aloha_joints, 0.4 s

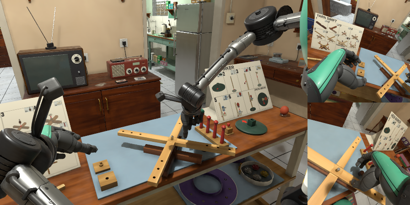R joints 81 25 -120 95 53 -89 148, 429 -148 132, 4 -1 -100, 44 -90 2, 42, tips 15 18 124, 24 75 125, 7 76 125, -10 40 66, -21 39 59. L joints -1 22 20 108 70 -73 15, 443 263 284, 7 -79 -61, -100 -9 0, 48, tips 15 -15 124, 21 -78 125, 4 -78 125, -12 -79 122, -27 -81 109. Torso joints 429. Base. Camera 62 443 552, 61 -68 -40, -75 -66 -2
[-0.023, 0.385, 0.352, 1.882, 1.214, -1.282, 0.257, 0.50, 0.015, -0.015, 0.124, 0.021, -0.078, 0.125, 0.004, -0.078, 0.125, -0.012, -0.079, 0.122, -0.027, -0.081, 0.109, 1.419, 0.432, -2.089, 1.665, 0.926, -1.549, 2.590, 0.44, 0.015, 0.018, 0.124, 0.024, 0.075, 0.125, 0.007, 0.076, 0.125, -0.010, 0.040, 0.066, -0.021, 0.039, 0.059, 0.429, 0.000, 0.000, 0.000]

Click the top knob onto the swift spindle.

[-0.022, 0.385, 0.353, 1.880, 1.215, -1.282, 0.256, 0.50, 0.015, -0.015, 0.124, 0.021, -0.078, 0.125, 0.004, -0.078, 0.125, -0.012, -0.078, 0.122, -0.027, -0.081, 0.109, 1.371, 0.715, -2.129, 1.868, 0.679, -1.442, 2.431, 0.44, 0.015, 0.018, 0.124, 0.024, 0.076, 0.125, 0.007, 0.076, 0.125, -0.010, 0.040, 0.066, -0.021, 0.039, 0.059, 0.429, 0.000, 0.000, 0.000]
